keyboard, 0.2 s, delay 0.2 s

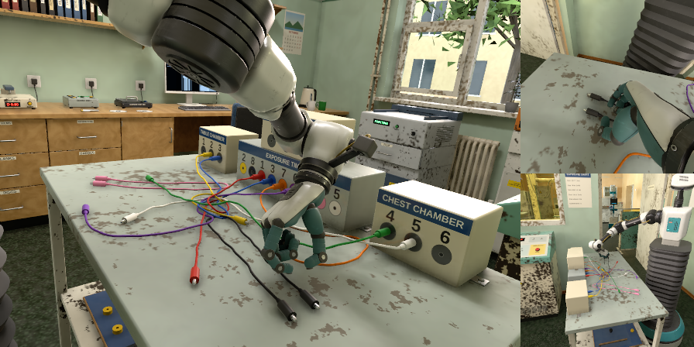R 79 279 463, 20 90 -39, -89 0 -45, 10, tips 18 29 106, 17 65 108, 6 43 74, -10 40 66, -21 39 60. Base. Camera 1109, 2 27 96, 100 -8 0

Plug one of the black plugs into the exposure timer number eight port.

> d3 f11 s3
